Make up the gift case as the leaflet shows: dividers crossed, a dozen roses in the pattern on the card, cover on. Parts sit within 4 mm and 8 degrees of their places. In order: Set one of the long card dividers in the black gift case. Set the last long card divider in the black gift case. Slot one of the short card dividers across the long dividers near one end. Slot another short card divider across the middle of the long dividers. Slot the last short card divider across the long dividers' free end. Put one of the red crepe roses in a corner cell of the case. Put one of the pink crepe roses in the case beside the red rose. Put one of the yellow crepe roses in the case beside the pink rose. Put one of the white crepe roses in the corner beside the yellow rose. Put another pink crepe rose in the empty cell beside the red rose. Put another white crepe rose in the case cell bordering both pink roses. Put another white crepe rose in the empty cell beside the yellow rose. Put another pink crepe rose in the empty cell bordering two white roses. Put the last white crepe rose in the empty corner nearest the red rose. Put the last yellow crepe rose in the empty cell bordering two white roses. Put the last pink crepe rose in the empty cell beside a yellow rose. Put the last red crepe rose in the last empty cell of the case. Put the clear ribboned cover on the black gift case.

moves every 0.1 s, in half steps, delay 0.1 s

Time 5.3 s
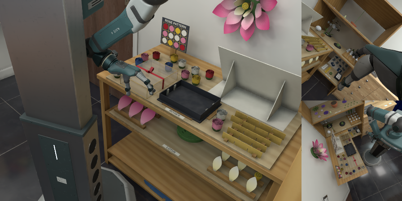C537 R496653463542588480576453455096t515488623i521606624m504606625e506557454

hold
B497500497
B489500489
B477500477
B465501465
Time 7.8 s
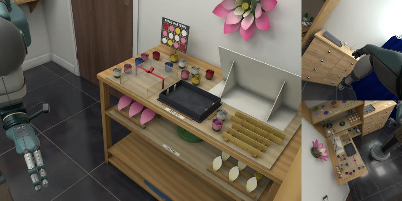C537 R437653364527588462543454422096t515488623i521606624m504606625e441557351

B500500500
B505500495
B514500486
B526499473
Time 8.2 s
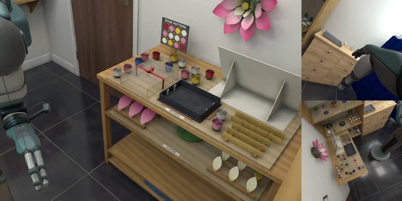C537 R438653365527588462542454422096t515488623i521606624m504606625e441557352

B537499459
R502500502 B548498449
B555497441
B561496435
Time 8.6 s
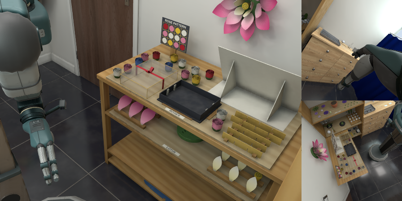C537 R445653370522588459533453418096t515488623i521606624m504606625e446557356

B566495432
B569495430
B569495430
R500500498 B568495432
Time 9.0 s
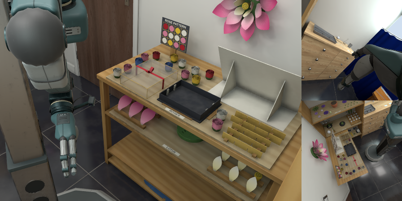C537 R457653376513588455516453413096t515488623i521606624m504606625e455557362

B564495436
B558496443
B551496452
R497500499 B542497460
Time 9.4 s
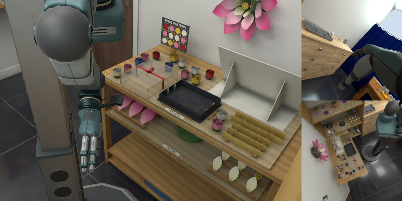C537 R470653380505588453500453412096t515488623i521606624m504606625e465557366

B532498471
B521498483
R497500499 B510499493
hold
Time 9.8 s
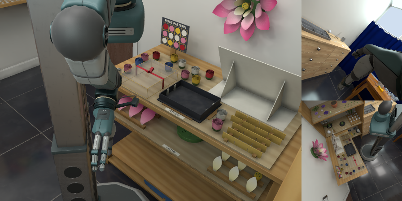C537 R477653381501588453493453412096t515488623i521606624m504606625e471557368

hold
hold
hold
hold
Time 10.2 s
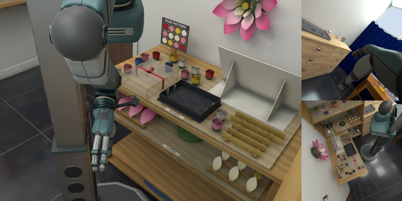C537 R476653381501588453493454412096t515488623i521606624m504606625e472557368

hold
hold
B500500500 E506500
E526498
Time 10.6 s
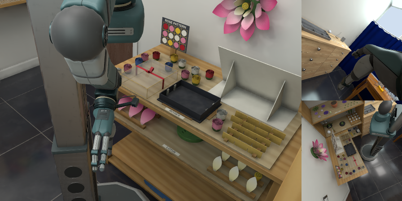C537 R476653381501588453493454412096t515488623i521606624m504606625e472557368

E558496
E592494
E621492
E638491
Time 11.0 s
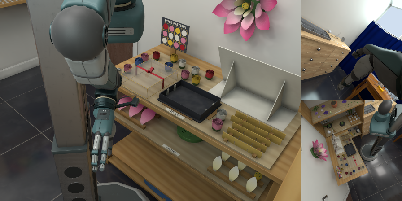C537 R476653381501588453493454412096t515488623i521606624m504606625e472557368

E642490
E630491
E605493
E569496
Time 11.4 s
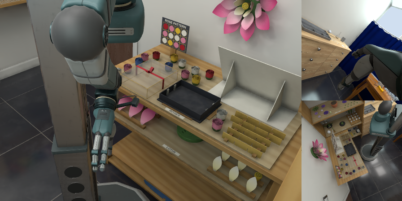C537 R477653381501588453493454412096t515488623i521606624m504606625e472557368

hold
hold
hold
hold
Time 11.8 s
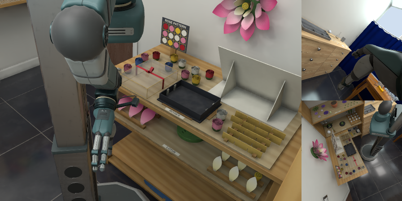C537 R477653381501588453493453412096t515488623i521606624m504606625e472557368

hold
hold
R516500500501494498500t500502501i500498501m500498500
R536500502499486497500t500512501i500488501m500488500
R564502505501476494500t500511501m500488500
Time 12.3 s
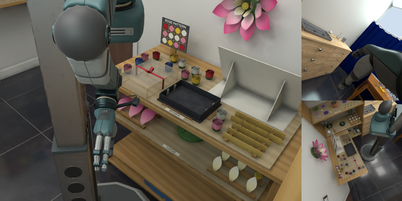C537 R479653381503589454495454411096t515490624i521604625m504605625e473557368

R587504510502470492500t500513500i500488500m500488500
R602508516505464491500t500511500i500489500m500488500
R608510522508462491500t500512500i500488500m500488500
R608514526511462490500t500514500i500489500m500488500
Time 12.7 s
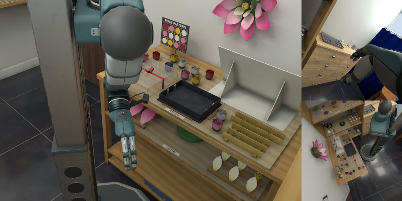C537 R497654383518589458513456411066t515506624i521586626m504588625e492556370

R607518531512464491500t500512500i500489500m500488500
R607522535514464492500t500510500i500488500m500488500
R605524538516466493500t500509500i500487500m500488500
R602526544516468496500t500509500i500494500m500495500
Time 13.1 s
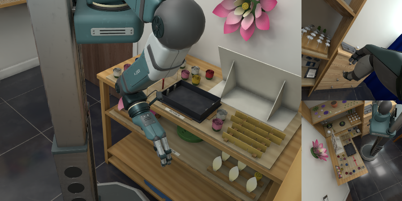C537 R517658389531590471531461413040t515519624i521574626m504574625e517553378

R600526547520470498500t500505500i500495500m500494500
R600528552521472500500t500504500
R598528555521472503500t500502499i500497499m500499499
R597528557520474505500t501513496i500491497m500496498
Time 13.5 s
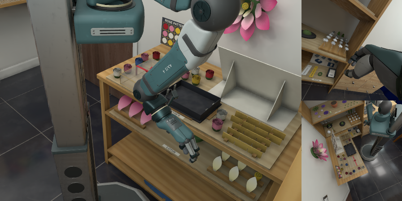C537 R541664400537593493551473418023t515527625i521565626m504565626e536549393

R595528560522476506500t500504499i500497499m500498499
R594524565523478509500t501510498i500494499m500496500
R592522568522480513500t501514495i499491497m500494498
R591518570521482515500t501514495m500494498
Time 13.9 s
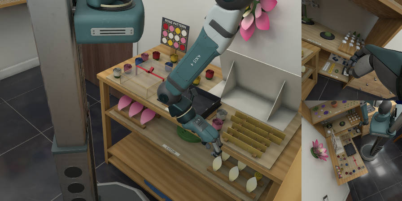C537 R560670414531594513565489425008t516537622i521558624m504562624e549543409

R589514573520484517500t499489503i500508502m500504501
R587508577519486518500
R585502580518488520500m500505502
R583496584517490522500
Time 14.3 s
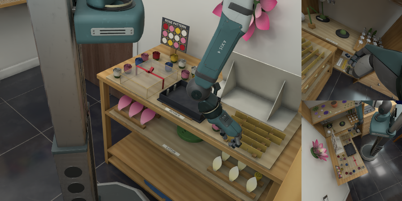C537 R578673429517594529573508433016t515532624i521562625m504564625e556536426

R581490587515490525500
R578480588514492527500
R574472587512494528500
R569464587509496528500
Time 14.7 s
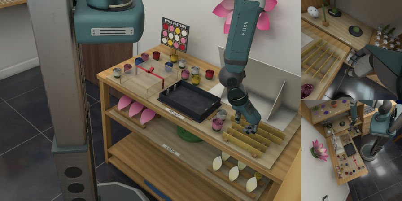C537 R594670447498592540574528439020t515529624i521564625m504564625e558529441

R565454587508498530500
R561446585505500531500
R558442583503500530500
R556444582502502532500
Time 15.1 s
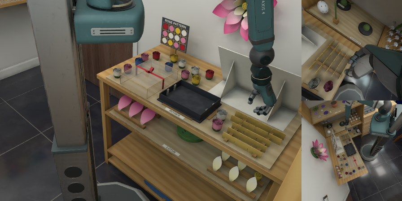C537 R606662463481587544568545442020t515529624i521564625m504564625e558523453

R555454576501502531500
R543484553498502522500
R526512527500502512500
R512516507500500504500
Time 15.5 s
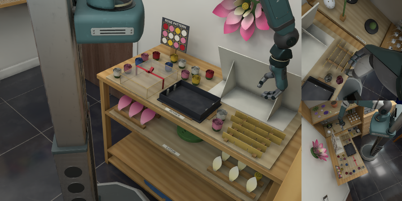C537 R617653479464582545556558441020t515529624i521564625m504564625e558527462

hold
hold
hold
R500500500
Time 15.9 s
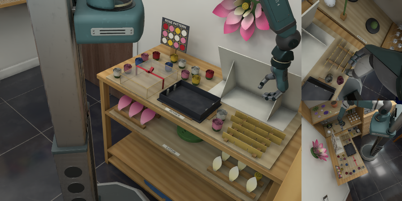C537 R618655479463581545556558441020t515529624i521564625m504564625e559531462

hold
hold
Re500502500
hold
Re498502499
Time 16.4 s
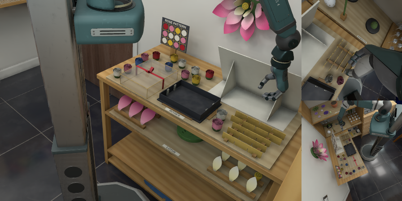C537 R618655479463581545556558441020t515529624i521564625m504564625e558531462

R500498500e497502501
Re496502500
Re496502500
Re496502500
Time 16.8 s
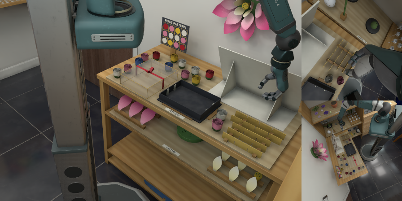C537 R618655479463581545556558441020t515529624i521564625m504564625e558531462

Re496504500
Re496504500
Re494506499
R500498500e494506499
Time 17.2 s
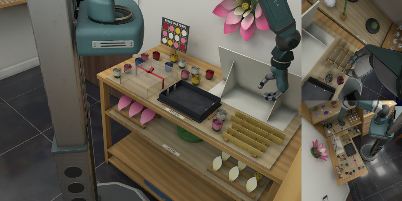C537 R618655479463581545556558441020t515529624i521564625m504564625e557532462

Re491508499
Re491508499
Re491510499
Re489510498
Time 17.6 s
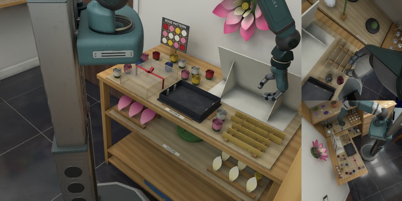C537 R618655479463581545556558441020t515529624i521564625m504564625e555534462

Re489512498
Re489512498
Re489512498
Re489514498
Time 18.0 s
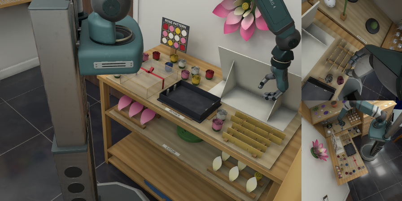C537 R618655479463581545556558441020t515529624i521564625m504564625e553536462

Re488514497
Re487516499
Re487516499
Re487516499
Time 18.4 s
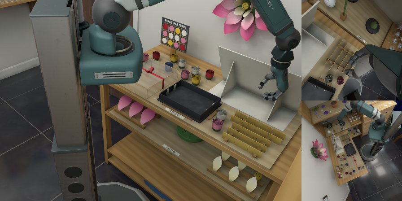C537 R618655479463581545556558441020t515529624i521564625m504564625e551539461

Re487518499
Re487520499
Re487520499
Re487520499
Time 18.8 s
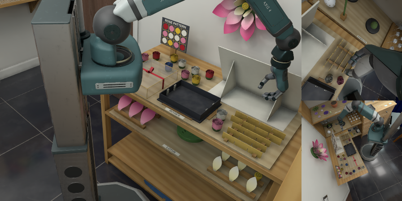C537 R618655479463581545556558441020t515529624i521564625m504564625e548542461

Re487520499
Re487522499
Re487522499
Re487522499
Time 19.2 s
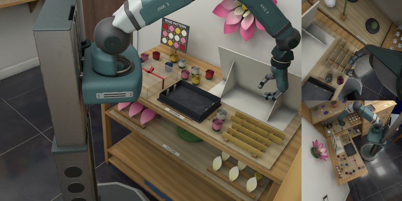C537 R618655479463581545556558441020t515529624i521564625m504564625e545547461

Re487522499
Re487524499
Re487526499
Re487526499
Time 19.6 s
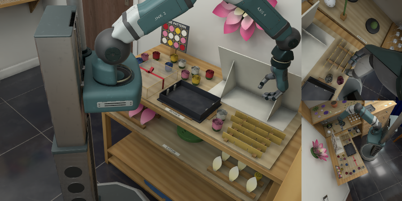C537 R618655479463581545556558441020t515529624i521564625m504564625e542551460

Re488526497
Re488526497
R500502500e489528498
Re489528498
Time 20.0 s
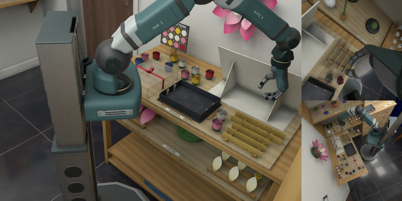C537 R618655479463581545556558441020t515529624i521564625m504564625e539557460

Re489528498
Re489528498
Re491524499
Re494520499
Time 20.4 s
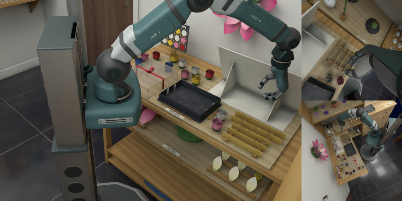C537 R618655479463581545556558441020t515529624i521564625m504564625e537562460

Re494518499
Re496518500
Re496514500
Re496512500
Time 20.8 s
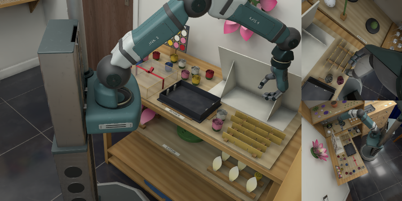C537 R618655479463581545556558441020t515529624i521564625m504564625e535566460

R500502500
Re498510499
hold
hold
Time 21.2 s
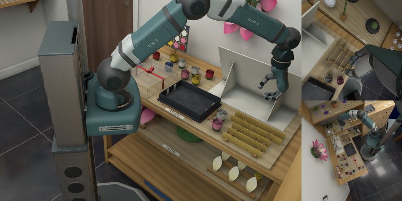C537 R618655479463581545556558441020t515529624i521564625m504564625e534568459

hold
hold
R505516503499502502500
R513536510500502504500
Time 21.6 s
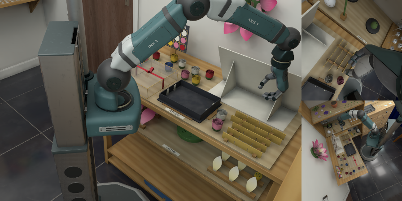C537 R618655479463581545556558441020t515529624i521564625m504564625e534569459

R527564518499502506500
R537586524499502506500
R541600529498504508500
R541604529498504508500
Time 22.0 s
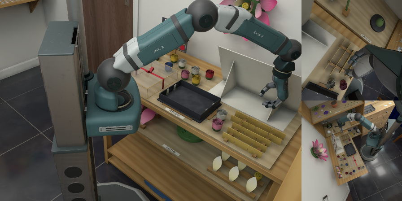C537 R623667482460580545553560440020t515529624i521564625m504564625e542578462

R539602528498504508500
R538596527499504506500
R530574520500504504500
R520550514498502503500
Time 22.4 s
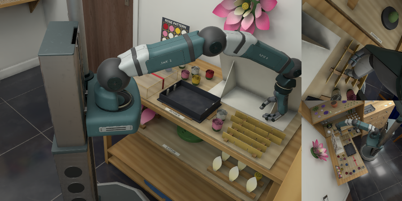C537 R632690489456577545547563438020t515529624i521564625m504564625e554601466

R510522506
hold
R501500498
hold
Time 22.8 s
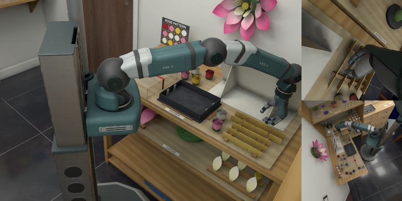C537 R633694490455577545545563437020t515529624i521564625m504564625e557611467

Rt507506501i500492500m500493500
Rt514522494i500486496m500485494
R500500500500500500500t514526491i500485495m500485493
Rt511524490i500489495m501489494
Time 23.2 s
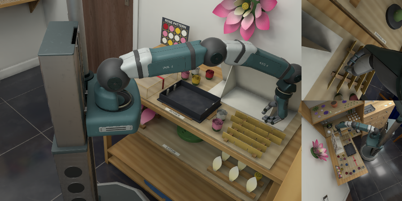C537 R634694490455577545545563437000t525542622i521554623m504553622e557611467

Rt508516493
Rt506511494i499492497
Rt504506496
Rt503503497
